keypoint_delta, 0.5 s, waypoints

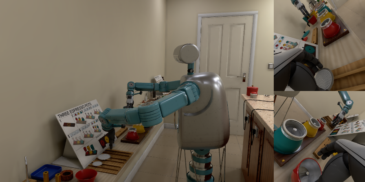R -52 447 1736, 0 100 0, -18 0 -98, 87, tips 15 -5 125, 24 98 126, 6 97 126. L -145 497 1206, 0 100 2, 7 2 -100, 57, tips 15 -9 125, 24 -82 126, 6 -81 125. Base. Camera 551, 0 16 99, 100 0 0

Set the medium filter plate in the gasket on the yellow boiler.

R500500500t500500500m500500500 L553456607505501506494500496t501499500i500500500m500501500 B500500500
